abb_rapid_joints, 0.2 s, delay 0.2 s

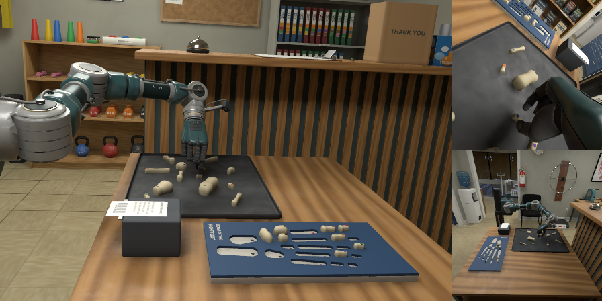R joints 100 1 102 69 -138 -96 112, 430 -500 41, 0 0 -100, -100 -2 0, 9, tips 15 30 125, 16 64 125, 7 43 75, -10 41 66, -21 39 60. Torso joints 502. Base. Camera -770 -388 413, 96 -15 -26, -14 -99 6
MoveAbsJ [99.6,1.3,101.8,68.8,-138.0,-95.9,111.5], vmax, fine, tool0;
g_MoveTo 8.6;
Set_thumb [14.9,29.7,124.6];
Set_index [15.6,63.5,125.4];
Set_middle [6.6,43.1,74.5];
Set_ring [-9.7,40.6,66.2];
Set_little [-21.5,39.3,59.6];
Set_torso [502.4];
Set_base [0.0,0.0,0.0];

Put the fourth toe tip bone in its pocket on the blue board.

MoveAbsJ [98.9,0.4,102.2,70.3,-137.3,-93.1,109.0], vmax, fine, tool0;
g_MoveTo 8.4;
Set_thumb [14.8,30.2,123.9];
Set_index [15.3,64.0,124.8];
Set_middle [6.6,43.2,74.7];
Set_ring [-9.7,40.6,66.3];
Set_little [-21.0,39.3,59.7];
